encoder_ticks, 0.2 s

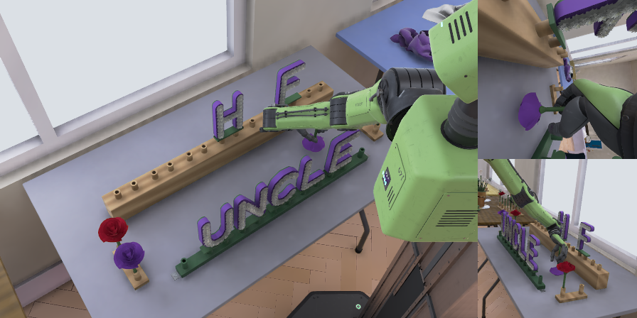R joints 2 37 43 -97 85, 128 -570 846, -65 22 -73, -45 -89 13, 27, tips 15 26 125, 21 68 125, 4 68 125, -13 69 122. Torso joints 883. Base. Camera 414 485 2055, -1 -62 -79, -100 1 1
2076,2474,2541,944,3010,27,15,26,125,21,68,125,4,68,125,-13,69,122,883,0,0,2048

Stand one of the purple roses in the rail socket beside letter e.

2079,2479,2535,976,2940,28,15,26,125,21,68,125,4,68,125,-13,69,122,883,0,0,2048
